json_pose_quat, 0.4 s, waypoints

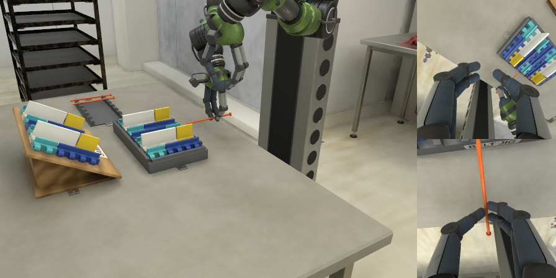R 363 78 63, 0 -1 -100, -18 -98 1, 0, tips 0 -9 145, 12 8 147, -12 8 146. L 483 240 231, 0 0 -100, 38 -93 0, 22, tips 0 20 145, 12 -19 147, -12 -19 147. Base. Camera 1066 879 482, -58 -69 -42, -77 64 1
{"right": {"position": [0.363, 0.078, 0.063], "rotation": [0.006, 0.996, -0.090, 0.000], "gripper": 0.000, "thumb": [0.000, -0.009, 0.145], "index": [0.012, 0.008, 0.147], "middle": [-0.012, 0.008, 0.146]}, "left": {"position": [0.483, 0.240, 0.231], "rotation": [0.001, 0.981, 0.193, -0.001], "gripper": 0.022, "thumb": [0.000, 0.020, 0.145], "index": [0.012, -0.019, 0.147], "middle": [-0.012, -0.019, 0.147]}, "base": [0.000, 0.000, 0.000]}

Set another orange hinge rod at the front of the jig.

{"right": {"position": [0.362, 0.080, 0.046], "rotation": [0.003, 0.996, -0.090, 0.000], "thumb": [0.000, 0.004, 0.139], "index": [0.012, -0.004, 0.141], "middle": [-0.012, -0.003, 0.140]}}
